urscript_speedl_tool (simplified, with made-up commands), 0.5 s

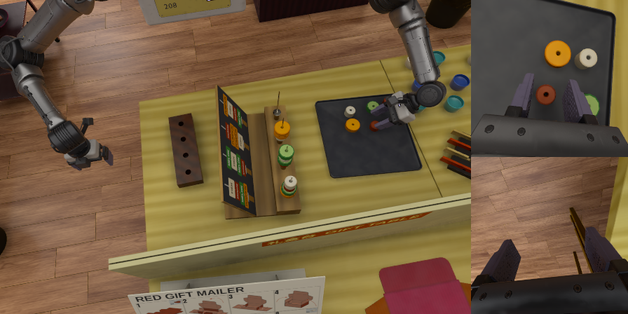R -519 959 428, 0 100 0, 99 0 15, 94. L 436 982 574, -67 74 -5, -7 0 100, 43. Base. Camera 1047, -5 91 41, 100 5 0

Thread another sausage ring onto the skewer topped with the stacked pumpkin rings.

right: speedl(in_tool([0.000, 0.000, 0.000, 0.00, 0.00, 0.00]), a=5)
right: rq_move(0)
left: speedl(in_tool([-0.020, 0.001, 0.020, 0.00, 0.00, 0.00]), a=5)
left: rq_move(138)
set_base([0.000, 0.000, 0.000])
